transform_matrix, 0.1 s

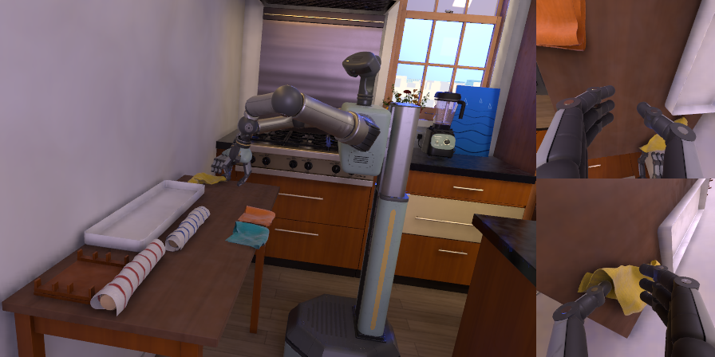R 685 -114 45, 32 67 -68, 30 61 74, 40, tips 0 -30 145, 23 28 146, 0 28 147, -23 28 146. L 547 171 111, 18 -9 -98, 98 1 18, 32, tips 0 26 144, 23 -24 147, 0 -24 147, -23 -25 147. Base. Camera 232 1675 545, 11 -96 -27, -99 -14 8
right matrix: -0.901 0.297 0.318 0.685 0.435 0.607 0.665 -0.114 0.005 0.737 -0.675 0.045; gripper: 0.040; thumb: 0.000 -0.030 0.145; index: 0.023 0.028 0.146; middle: 0.000 0.028 0.147; ring: -0.023 0.028 0.146
left matrix: 0.010 0.984 0.180 0.547 0.996 0.006 -0.090 0.171 -0.090 0.180 -0.980 0.111; gripper: 0.032; thumb: 0.000 0.026 0.144; index: 0.023 -0.024 0.147; middle: 0.000 -0.024 0.147; ring: -0.023 -0.025 0.147
base: 0.000 0.000 0.000

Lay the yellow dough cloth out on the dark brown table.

right matrix: -0.900 0.296 0.318 0.691 0.435 0.607 0.665 -0.104 0.004 0.738 -0.675 0.045; index: 0.023 0.028 0.147; middle: 0.000 0.028 0.146; ring: -0.023 0.028 0.147
left matrix: 0.010 0.984 0.179 0.548 0.996 0.006 -0.090 0.171 -0.090 0.180 -0.980 0.111; middle: 0.000 -0.023 0.147
